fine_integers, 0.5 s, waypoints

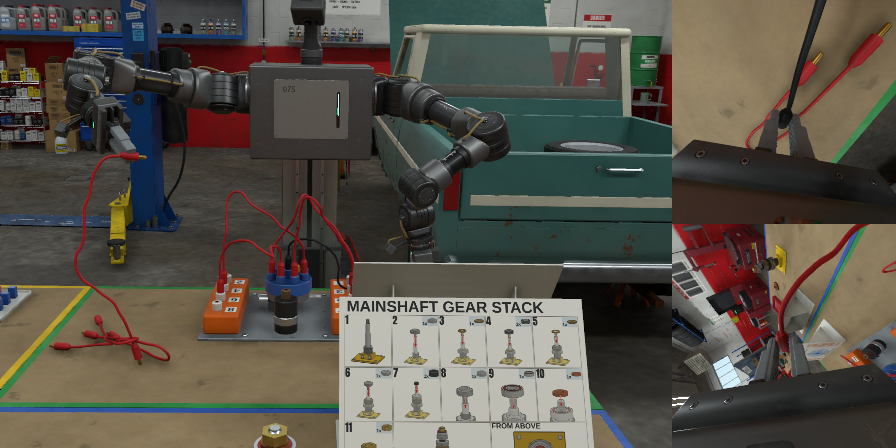R 715 -378 459, 65 59 -49, -45 -22 -86, 15. L 444 300 59, 1 16 -99, -100 5 0, 15. Base. Camera 2130 -23 697, -96 5 -26, 4 100 2
71486,-37789,45882,-18655,9823,-4226,1540,44425,30014,5930,-20734,21904,1714,1528,0,0,0

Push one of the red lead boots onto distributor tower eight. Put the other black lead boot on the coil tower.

65282,-38952,36171,-19313,8704,-3036,16,44437,30030,5924,-20737,21910,1700,17,-5,1,-2
